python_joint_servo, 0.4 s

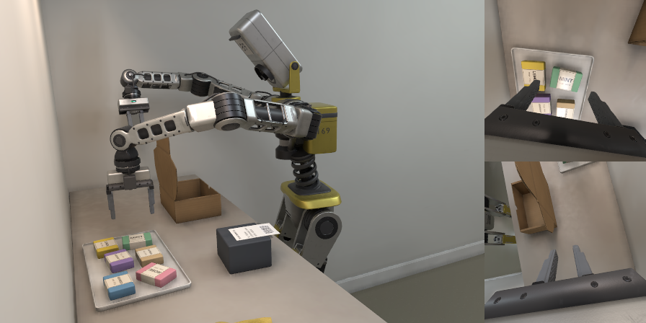R joints 114 24 -117 42 -38 94 -85, 571 -187 1145, -9 42 -91, 98 20 0, 30. L joints 106 31 -125 60 -64 75 -62, 574 280 983, 0 -1 -100, -99 -12 0, 94. Torso joints 438. Base. Camera 463 1403 1371, -18 -96 -23, -98 19 -4
right.servo_j([1.993, 0.417, -2.050, 0.738, -0.657, 1.640, -1.488])
right.gripper.move(0.030)
left.servo_j([1.858, 0.549, -2.185, 1.044, -1.108, 1.316, -1.089])
left.gripper.move(0.094)
torso.move(0.438)
base.move(0.000, 0.000, 0.000)

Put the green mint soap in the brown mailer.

right.servo_j([1.992, 0.412, -2.050, 0.732, -0.658, 1.644, -1.489])
left.servo_j([1.844, 0.548, -2.185, 1.049, -1.114, 1.301, -1.084])
left.gripper.move(0.085)
